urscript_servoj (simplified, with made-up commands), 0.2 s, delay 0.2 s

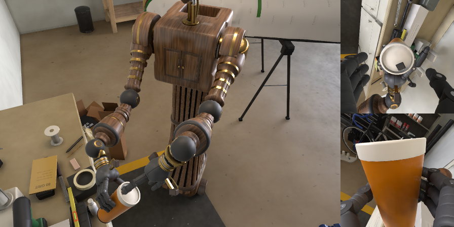R joints 47 -6 51 57 -55 -8, 797 0 277, 59 75 -30, 76 -38 53, 69, tips 0 -46 144, 23 42 146, 0 41 146, -23 39 147. L joints 67 -3 49 -150 95 -20, 760 76 379, 29 -53 -79, 76 -38 53, 104, tips 0 62 145, 23 -60 147, 0 -60 147, -23 -59 147. Torso joints 921. Camera 1135 326 1165, -66 -25 -70, -36 93 1
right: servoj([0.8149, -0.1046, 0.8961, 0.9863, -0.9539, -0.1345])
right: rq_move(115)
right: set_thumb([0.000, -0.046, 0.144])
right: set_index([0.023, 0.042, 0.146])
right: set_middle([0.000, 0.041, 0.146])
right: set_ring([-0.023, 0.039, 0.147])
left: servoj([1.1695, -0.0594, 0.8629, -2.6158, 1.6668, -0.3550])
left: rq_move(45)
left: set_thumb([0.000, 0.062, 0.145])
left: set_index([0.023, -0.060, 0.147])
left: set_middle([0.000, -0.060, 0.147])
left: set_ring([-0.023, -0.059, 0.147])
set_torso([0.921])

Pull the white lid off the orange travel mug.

right: servoj([0.8150, -0.1046, 0.8976, 0.9832, -0.9540, -0.1309])
right: rq_move(144)
right: set_thumb([0.000, 0.004, 0.127])
right: set_index([0.023, 0.012, 0.141])
right: set_middle([0.000, 0.011, 0.140])
right: set_ring([-0.023, 0.010, 0.140])
left: servoj([1.1590, -0.0738, 0.8478, -2.6270, 1.6355, -0.3601])
left: set_ring([-0.023, -0.060, 0.147])
